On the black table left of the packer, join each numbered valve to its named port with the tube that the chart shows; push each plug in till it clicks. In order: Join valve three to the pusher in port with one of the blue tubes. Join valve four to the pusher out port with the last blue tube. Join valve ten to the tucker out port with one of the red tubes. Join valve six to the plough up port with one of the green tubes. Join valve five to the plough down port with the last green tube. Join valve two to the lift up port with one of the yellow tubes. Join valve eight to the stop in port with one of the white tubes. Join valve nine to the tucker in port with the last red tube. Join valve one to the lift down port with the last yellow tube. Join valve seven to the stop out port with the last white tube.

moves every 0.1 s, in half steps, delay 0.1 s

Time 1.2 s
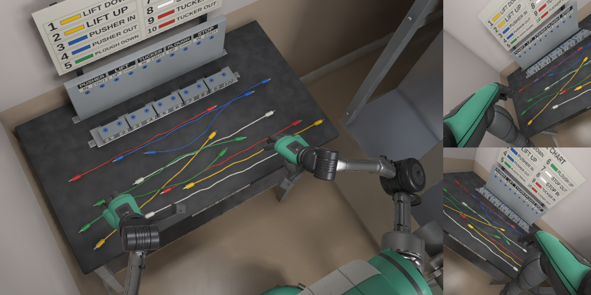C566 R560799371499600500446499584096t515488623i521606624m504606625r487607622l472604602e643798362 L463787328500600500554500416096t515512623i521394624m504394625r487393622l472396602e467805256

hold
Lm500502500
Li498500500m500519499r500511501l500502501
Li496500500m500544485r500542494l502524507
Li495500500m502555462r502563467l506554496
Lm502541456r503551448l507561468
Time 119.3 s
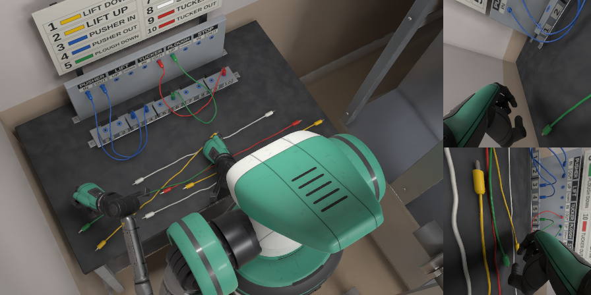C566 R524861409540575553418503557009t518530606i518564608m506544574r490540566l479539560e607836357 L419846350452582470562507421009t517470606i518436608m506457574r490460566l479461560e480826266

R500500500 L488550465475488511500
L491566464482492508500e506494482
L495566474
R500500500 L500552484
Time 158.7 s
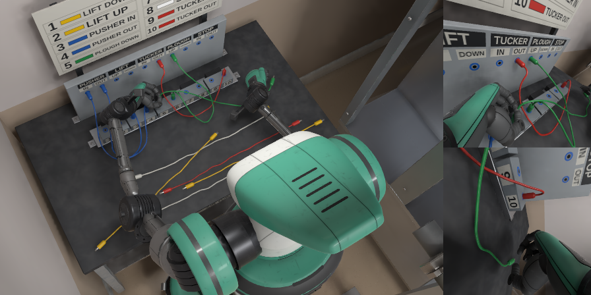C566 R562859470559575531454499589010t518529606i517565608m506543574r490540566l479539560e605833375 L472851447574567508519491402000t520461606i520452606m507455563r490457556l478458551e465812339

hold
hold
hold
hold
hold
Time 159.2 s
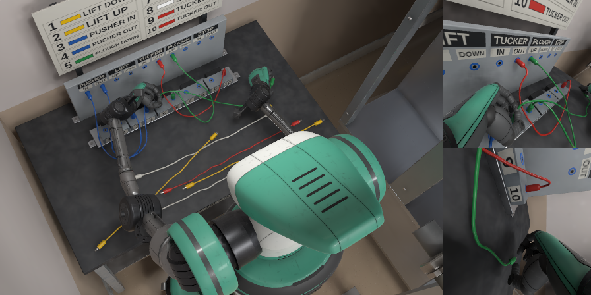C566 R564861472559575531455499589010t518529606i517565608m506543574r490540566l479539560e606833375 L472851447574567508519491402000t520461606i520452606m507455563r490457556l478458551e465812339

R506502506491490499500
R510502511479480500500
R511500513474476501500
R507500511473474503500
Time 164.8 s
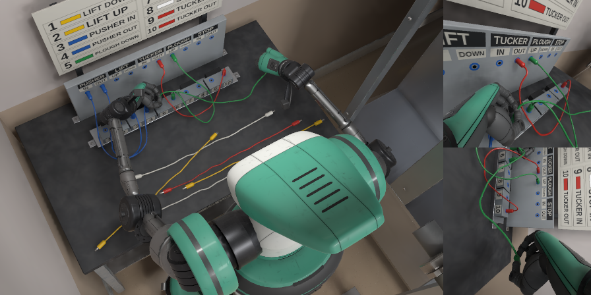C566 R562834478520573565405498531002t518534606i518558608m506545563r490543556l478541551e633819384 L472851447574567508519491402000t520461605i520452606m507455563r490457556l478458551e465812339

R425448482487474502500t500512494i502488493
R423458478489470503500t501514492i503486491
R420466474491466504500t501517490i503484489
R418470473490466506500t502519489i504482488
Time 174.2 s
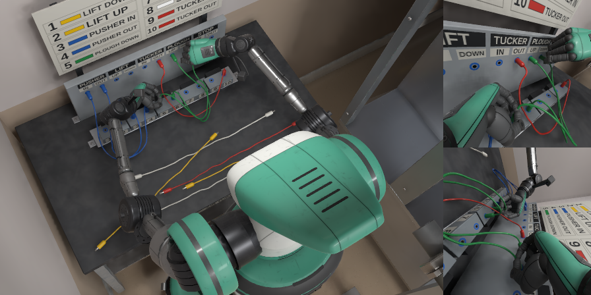C566 R494831480455572553415482451000t518539605i519552607m507543565r490543558l478541553e591812408 L472851446574567508519490402000t520460605i520450606m507457565r490458558l478458552e465812339

R506492494t499489503i498514501r500498506 L495474497t498512503i498484502
R507490488t499491502i499508501m500500502 L491454495t498510501r500500502
R510488483t500497500i500502501m500500504l500500501 L491430492t499503499i499498500l500500502
R514486480t500501499i500499500r500500501 L492410486t500499499i500501500
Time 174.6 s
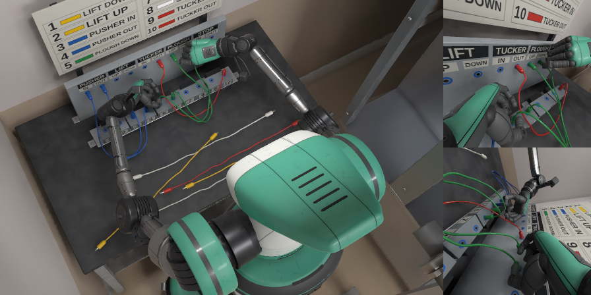C566 R496829477455572553415482451011t517528607i518565608m507543571r490540565l479539559e593813407 L471841445574567508519490402013t517473607i517434607m507457574r490459564l479461559e462812337

R515484474500502500500 L493400477r500501501
R518484469498506499500 L491402464r500501501
R517484466499512497500 L483418442t500499500e461496456
R517486466499516497500 L475440423503500499500
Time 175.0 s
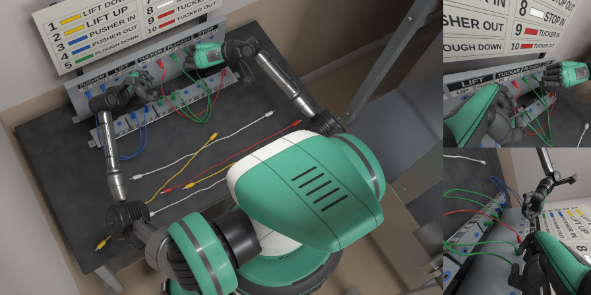C566 R500825471458572555412483455009t517530607i518565608m507543574r490540565l478539559e600816404 L469821438573567508520491402010t518471606i518435607m507457574r490460566l479461559e455811330

R515488467499518497500 L465468413511502502500
R513490470499518497500 L461490412519504507500
R512494472499518497500 L464504423527502509500
R512496472500516496500 L472508437532502512500
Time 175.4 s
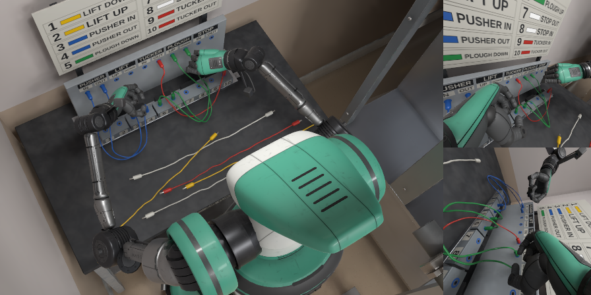C566 R503824465466573559407484466009t517530607i518565608m507543574r490540565l478539559e604818401 L462817422571569515519502402009t518470606i518435607m507457574r490460566l479461559e451814316

R512496472500516496500 L474510445534500513500
R512496472499518497500 L473512447535496511500
R510498471499518497500 L470516441535492511500
R509500468499518497500 L469518438532490512500
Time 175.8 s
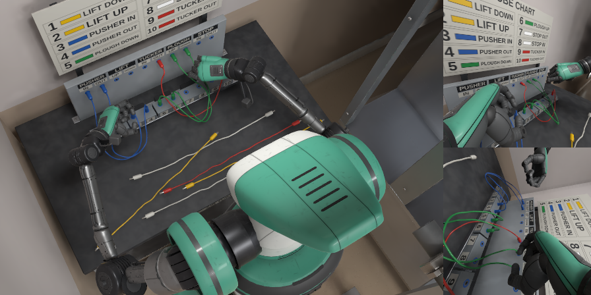C566 R506823460475574562403486478009t517530607i518565608m507543574r490540566l478539559e607821398 L456819411563569534520529406009t518470606i518435607m507457574r490460566l479461559e454820298

R509502468500518496500 L466520431530486513500
R508502470500518496500 L462522427527482513500
R508502470499518497500 L460526419520476514500
R510504471499518497500 L459528416511470513500
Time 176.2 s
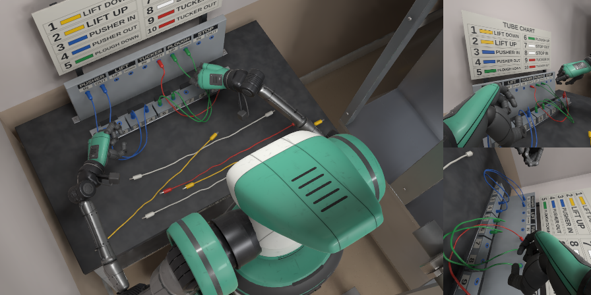C566 R508824452487575565401489493009t517530607i518565608m507543574r490540566l478539559e607825392 L446824394548566558527552419009t518470606i518435607m507457574r490460566l479461559e468825275

R508506470500516496500 L463528421499468513500
R508510470500516496500e488518472 L467526430489470515500
R507510472499518497500 L472524440483472513500
R505512471499518497500 L476522446479472513500e532484456
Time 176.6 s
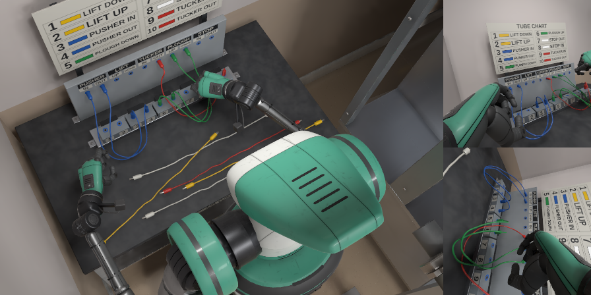C566 R511826446497576565401491506009t517530607i518564608m507543574r490540566l478539559e605829386 L439830378527573563540551424009t518470606i518435607m507457574r490460566l479461559e479823260

R505512471500518496500 L480520451474474513500
R506516474500518496500 L484518456474476513500
R504516473500518496500 L485516461472478512500
R504518473500518496500 L486516464471478513500
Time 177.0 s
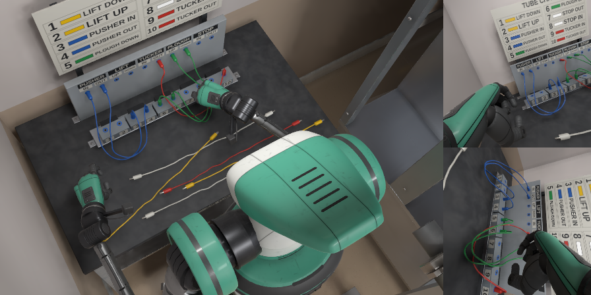C566 R512829441506576565402493517009t517530607i518565608m507543574r490540566l478539559e603831382 L434834369511584553548542423009t518470606i518435607m507457574r490460566l479461559e483821255

R503518474499516497500 L488516465471480513500
R504520477499516497500 L489514468471480513500
R504520477500518496500 L490514469471480513500
R504524477500518496500 L492514470469482514500
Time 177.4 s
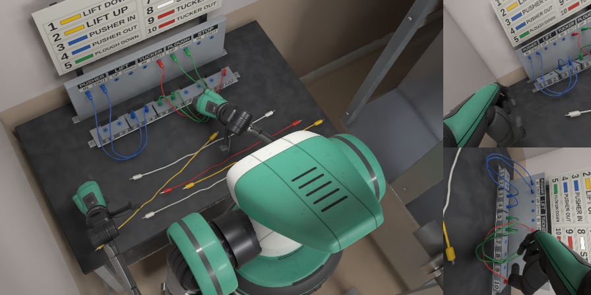C566 R514834435517576563405496532009t517530607i518564608m507543574r490540566l478539559e600834375 L431838360493594532558530424009t518470606i518435607m507457574r490460566l479461559e488822255

R503524479499518497500 L493514473469482514500
R502524480499518497500e492502493 L493514473469484514500
R503526483500518496500e498498508 L495514474469484514500
R505526484500516496500e495500504 L495516474469484514500
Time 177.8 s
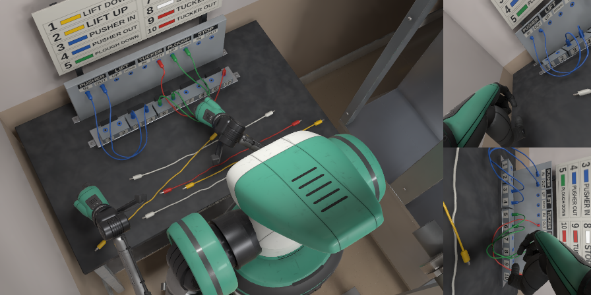C566 R514839430528575560410498544009t517530607i518565608m507543574r490540566l478539559e599834373 L429841353481598508565519427009t518470606i518435607m507457574r490460566l479461559e488824257

R504528486499516497500e491502492 L496516475469484514500
R502528485499518497500e489500498 L498516476469486514500
R504528486499518497500e491496511 L498516476468486516500
R504530489500518496500e491498508 L497516477468486516500
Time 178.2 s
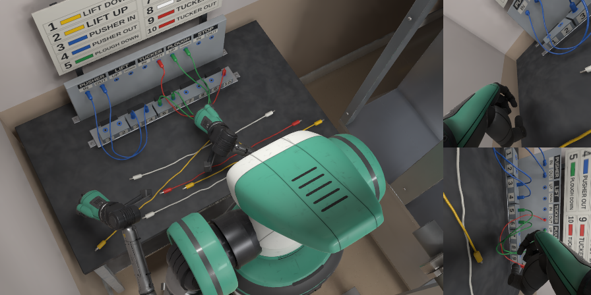C566 R515845427536575556416500554009t517530607i518565608m507543574r490540566l478539559e598834372 L428844347472595486571511430009t518470606i518435607m507457574r490460566l479461559e486824259

R503532490500516496500e490498506 L500518477469486514500
R502534489499516497500e491496511 L500520477469488514500
R502536492498512499500e494498506 L502524473468488516500
R504536493498508499500e499502495 L503530467469488517500
